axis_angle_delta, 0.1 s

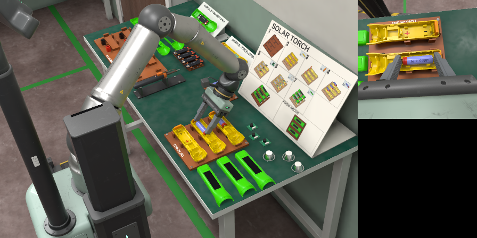R 139 -405 50, -1 62 -78, 100 2 0, 67. Camera -1019 140 1206, 70 -28 -66, -44 -90 -9

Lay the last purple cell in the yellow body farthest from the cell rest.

position: 0.0 0.0 0.0; rotation: -0.02 0.59 0.81 0.1
